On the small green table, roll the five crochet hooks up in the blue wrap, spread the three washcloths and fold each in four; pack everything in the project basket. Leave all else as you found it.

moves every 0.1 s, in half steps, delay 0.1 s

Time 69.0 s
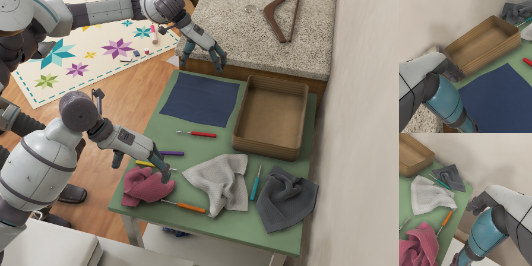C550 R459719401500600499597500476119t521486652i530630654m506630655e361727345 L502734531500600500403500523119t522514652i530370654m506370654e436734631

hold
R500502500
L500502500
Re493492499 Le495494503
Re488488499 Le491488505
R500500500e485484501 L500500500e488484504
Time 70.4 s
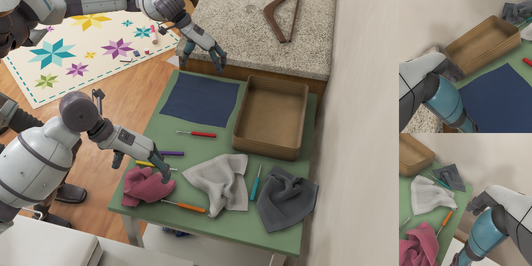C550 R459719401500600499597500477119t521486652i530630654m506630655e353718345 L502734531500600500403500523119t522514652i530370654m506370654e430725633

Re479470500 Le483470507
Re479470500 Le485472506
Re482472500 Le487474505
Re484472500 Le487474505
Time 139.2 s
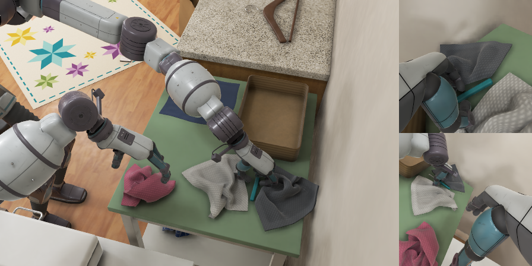C550 R459719401500600499597500477119t521486652i530630654m506630655e344701345 L545769425501600499405501530012t524465633i526419635m509445592e448700522

L500500500501500502500
hold
hold
hold
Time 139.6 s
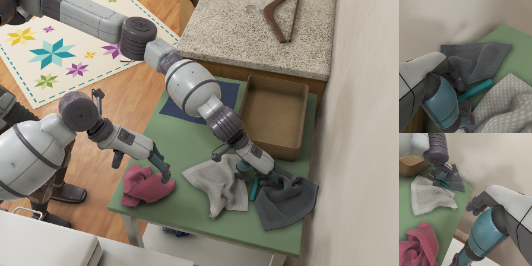C550 R459719401500600499597500477119t521486652i530630654m506630655e344701345 L545769425501600500405501530012t524465633i526419635m509445592e448699522

hold
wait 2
L500500500501500502500t500498499i500502499m500501499
L497494499t500499500i500501500m500500501
L496492497502500504500
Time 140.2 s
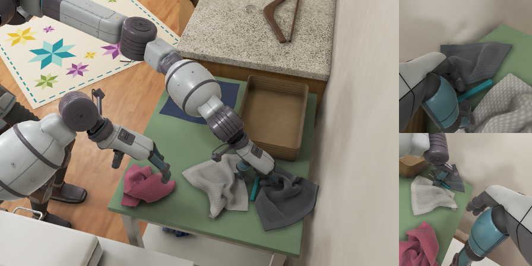C550 R459719401500600499597500477119t521486652i530630654m506630655e344701345 L545769425501600500405501530011t524464633i526419635m509445592e448699522

L497492495t500498499i500502499m500500498
L496492493t500497499i500503499m500501496
L496494493
L498496492t500502501i500499501m500500502
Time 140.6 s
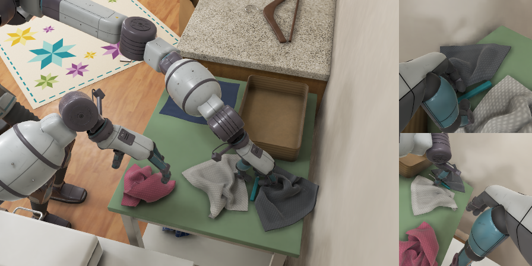C550 R459719401500600499597500477119t521486652i530630654m506630655e344701345 L544767424499600501405499530007t524462632i526422634m509446590e448698521

L497498490t500502501
L497500490t500501501
L497502490
L497502490
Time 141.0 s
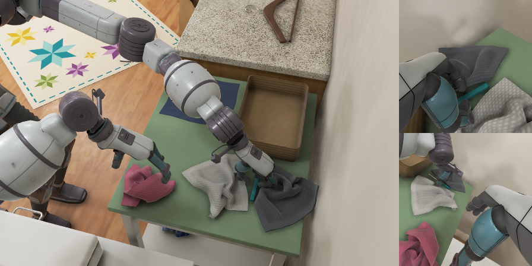C550 R459719401500600499597500477119t521486652i530630654m506630655e344701345 L544767422499600501405499530009t524463633i526421635m509446592e447698519

L497504490
L498506492
L500510496
L499510498
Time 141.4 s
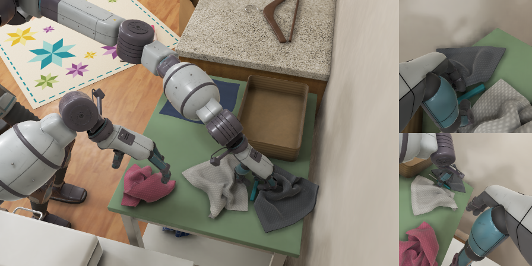C550 R459719401500600499597500477119t521486652i530630654m506630655e344701345 L543768420499600501405499530009t524463633i526421635m509446592e446698516

L500512500
L500512500
L500512500
L500512500
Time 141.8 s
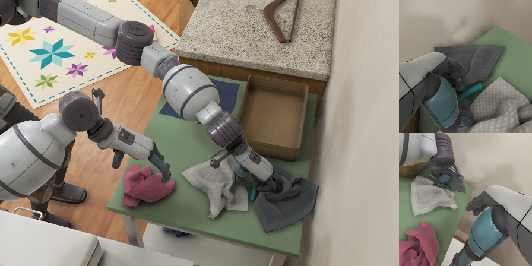C550 R459719401500600499597500477119t521486652i530630654m506630655e344701345 L543770420500600500405499530009t524463633i526421635m509446592e445699516

L500514500
L500500500
Li500500501m499500501
hold
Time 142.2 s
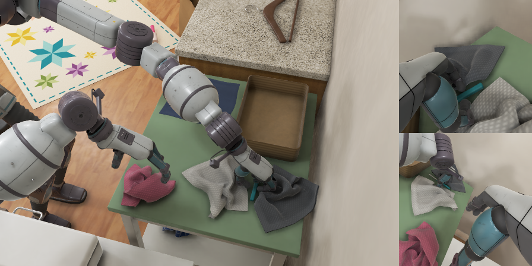C550 R459719401500600499597500477119t521486652i530630654m506630655e344701345 L544769420500600500405500530009t524463633i526421635m509446592e445700516

hold
hold
hold
Lt500497500i500503500
Lt500495500i501505500
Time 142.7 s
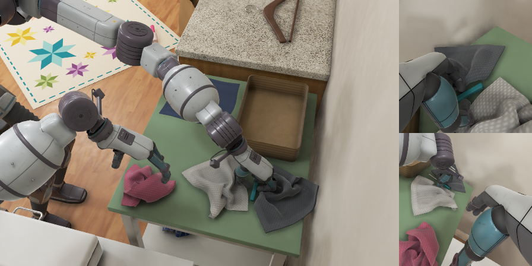C550 R459719401500600499597500477119t521486652i530630654m506630655e344701345 L544770420500600500405500530009t524463633i526421636m508446593e445699516

Li501505500
Lt500497500i501506500
Lt500498500i500505500
Lt500498500i500506500
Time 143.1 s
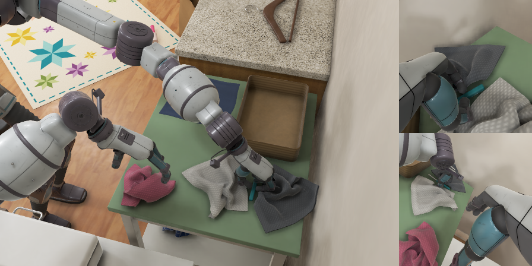C550 R459719401500600499597500477119t521486652i530630654m506630655e344701345 L544769420500600500405500530002t524458633i527425636m508446593e445699515

Lt500497500i501506500
Lt500500499i500502499
Lt500497498i501504497m501500498
Lt500496498i501505497m501501496
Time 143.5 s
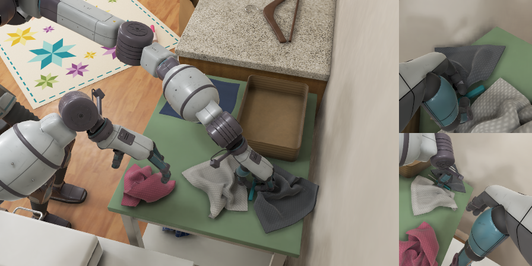C550 R459719401500600499597500477119t521486652i530630654m506630655e344701345 L544769420500600500405500530000t524457633i527429636m508446593e445699515

hold
Lt501495498m500500496
Li501505498m500500496
Lm500500496
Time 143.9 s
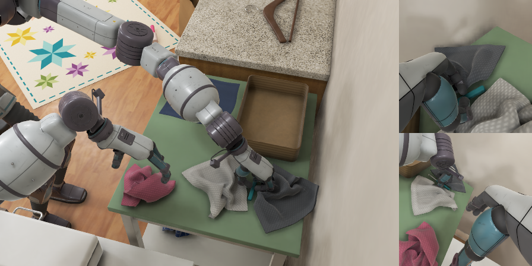C550 R459719401500600499597500477119t521486652i530630654m506630655e344701345 L544769420500600500405500530000t524457633i527429636m509446588e445699515

Lm500500496
L498502501
L498496501m500500496
L498490501
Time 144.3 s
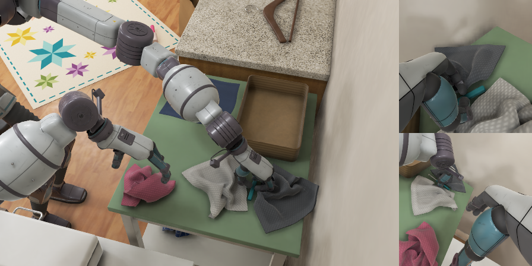C550 R459719401500600499597500477119t521486652i530630654m506630655e344701345 L543769420500600500405500530000t524457633i528429636m509446583e445699516

L498486501m500499497
L498484501
L499484498
L499484498m500499498
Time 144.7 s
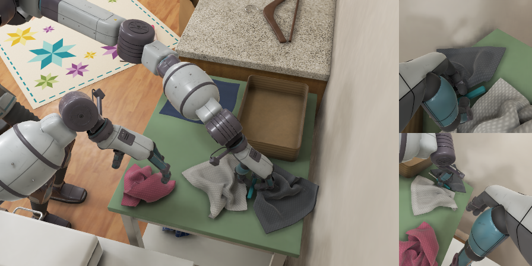C550 R459719401500600499597500477119t521486652i530630654m506630655e344701345 L543766420500600501405499530000t524457633i528429636m509445580e446698517

L497486499
L498486501
L498486501
L500488500
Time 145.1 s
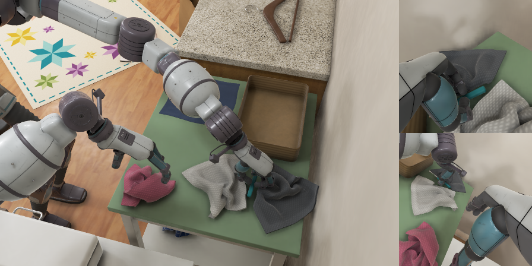C550 R459719401500600499597500477119t521486652i530630654m506630655e344701345 L543763420499600501405499530000t524457633i528429636m509444578e447697518

L500494500
hold
hold
hold
L498492501
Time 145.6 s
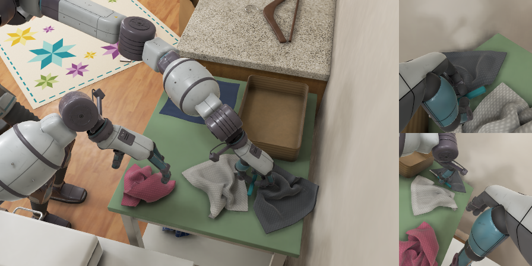C550 R459719401500600499597500477119t521486652i530630654m506630655e344701345 L543762420499600501405499530000t524457633i528429636m509444578e447696518

L495482503
L491466505
L485454506497500499500
L469450514e522482558
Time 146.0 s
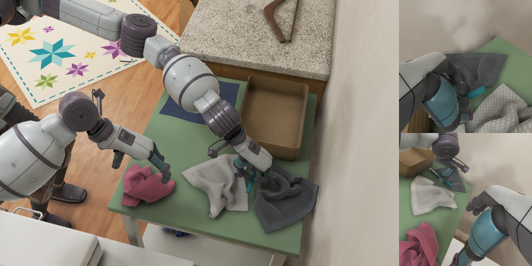C550 R459719401500600499597500477119t521486652i530630654m506630655e344701345 L541757420500600500405500530000t524457633i528429636m509444578e448695521

L451460524e523486574
L440478532
L433494536
L431502537
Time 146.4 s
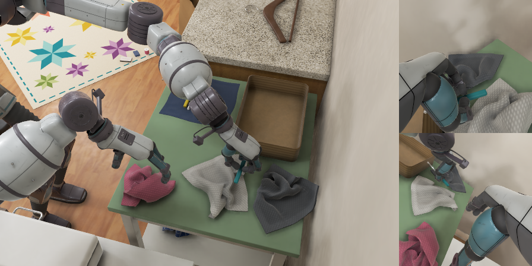C550 R459719401500600499597500477119t521486652i530630654m506630655e344701345 L531750426501600499405501530000t524457633i528430636m509444578e453693536

L431502537e508508566
L431502537e506504562
L432500538e504504559
L436502545
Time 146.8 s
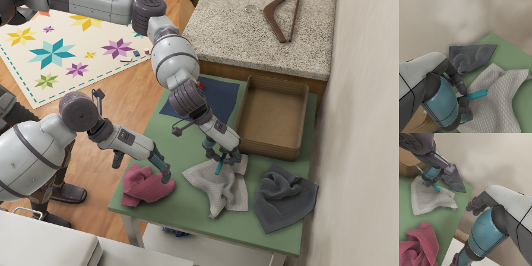C550 R459719401500600499597500477119t521486652i530630654m506630655e344701345 L516750433501600499405501530000t524457633i528430636m509444578e455696551

L443502551
L454506558
L463506567502498504500e496500570
L475506572
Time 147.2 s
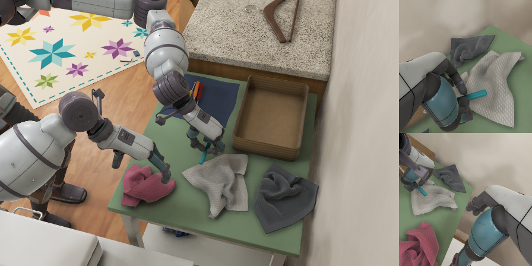C550 R459719401500600499597500477119t521486652i530630654m506630655e344701345 L505750444501600499405501530000t524457633i528430636m509444578e454698565

L483504575501498502500
L487508577501496502500
L489506576e488498572
L489506576501498502500
